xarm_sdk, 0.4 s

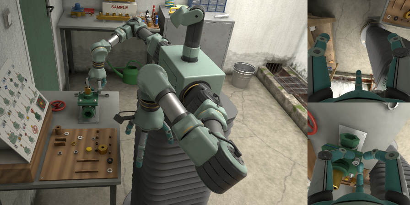R 344 -419 111, 9 7 -99, -90 43 -5, 25, tips 0 -19 132, 15 11 133, -17 15 134. L 276 298 366, 0 0 -100, 50 -87 0, 142, tips 0 82 147, 71 -41 147, -71 -41 147. Base. Camera 487 889 967, -29 -77 -57, -95 29 9
right.set_servo_cartesian([344.4, -418.6, 111.4, -177.0, 6.2, -115.1])
right.set_gripper_position(148)
right.move_thumb(0.0, -19.5, 132.5)
right.move_index(15.3, 10.9, 132.5)
right.move_middle(-17.3, 14.7, 133.7)
left.set_servo_cartesian([275.9, 298.5, 366.5, 179.9, -0.1, 29.7])
left.set_gripper_position(850)
left.move_thumb(0.0, 82.0, 146.6)
left.move_index(71.1, -41.0, 146.5)
left.move_middle(-71.1, -41.0, 146.5)
base.move(0.0, 0.0, 0.0)

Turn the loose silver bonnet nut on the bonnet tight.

right.set_servo_cartesian([358.9, -385.0, 110.1, -176.7, 6.1, -115.1])
right.set_gripper_position(133)
right.move_thumb(0.0, -19.5, 132.9)
right.move_index(16.7, 9.8, 132.3)
right.move_middle(-15.9, 7.0, 131.3)
left.set_servo_cartesian([279.4, 297.0, 365.8, 180.0, 0.0, 29.7])
base.move(-0.1, -0.5, -0.1)
